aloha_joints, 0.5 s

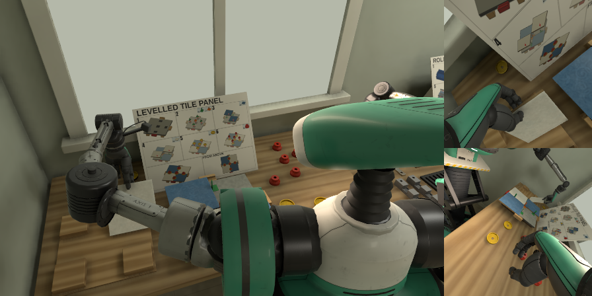R joints 110 50 -106 80 -44 78 99, 513 -203 156, 0 0 -100, -24 97 0, 26, tips 15 26 124, 24 68 125, 6 68 125, -10 40 66, -22 39 60. L joints 117 71 -119 70 99 -84 8, 449 517 101, -61 -12 -78, -77 -17 62, 4, tips 15 -44 122, 24 -63 124, 7 -63 124, -10 -43 56, -22 -42 51. Torso joints 251. Base. Camera -300 258 798, 80 -5 -60, -6 -100 0
[2.039, 1.241, -2.085, 1.220, 1.734, -1.465, 0.146, 0.04, 0.015, -0.044, 0.122, 0.024, -0.063, 0.124, 0.007, -0.063, 0.124, -0.010, -0.043, 0.056, -0.022, -0.042, 0.051, 1.925, 0.877, -1.857, 1.391, -0.767, 1.363, 1.725, 0.27, 0.015, 0.026, 0.124, 0.024, 0.068, 0.125, 0.006, 0.068, 0.125, -0.010, 0.040, 0.066, -0.022, 0.039, 0.060, 0.251, 0.000, 0.000, 0.000]

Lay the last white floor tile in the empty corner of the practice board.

[2.208, 1.592, -1.990, 1.665, 1.505, -1.499, 0.282, 0.00, 0.018, -0.068, 0.110, 0.022, -0.052, 0.121, 0.006, -0.050, 0.118, -0.010, -0.044, 0.055, -0.021, -0.041, 0.051, 1.925, 0.878, -1.857, 1.392, -0.767, 1.362, 1.725, 0.27, 0.015, 0.027, 0.124, 0.024, 0.068, 0.125, 0.006, 0.068, 0.125, -0.010, 0.040, 0.066, -0.022, 0.039, 0.060, 0.251, 0.000, 0.000, 0.000]
